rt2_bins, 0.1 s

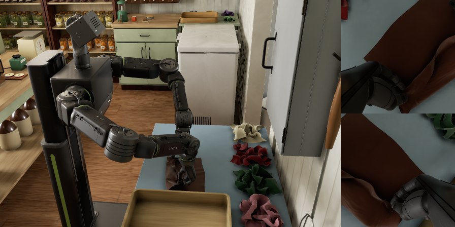R 469 -205 794, -64 -6 -77, 77 8 -64, 0, tips 15 43 101, 19 47 105, 7 47 105, -8 36 47, -18 35 43. L 433 -27 785, -64 -7 -76, -76 -7 65, 5, tips 14 -31 104, 20 -50 105, 5 -49 105, -8 -34 53, -18 -33 48. Base. Camera 596 -1253 1675, -13 87 -47, 99 13 -3

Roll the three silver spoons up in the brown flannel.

0 128 128 128 128 128 128 255 128 128 128 128 128 128 128 128 128 128 128 128 128 128 128 129 128 129 128 128 128 204 128 128 128 128 128 128 128 128 128 128 128 129 128 128 128 128 128 128
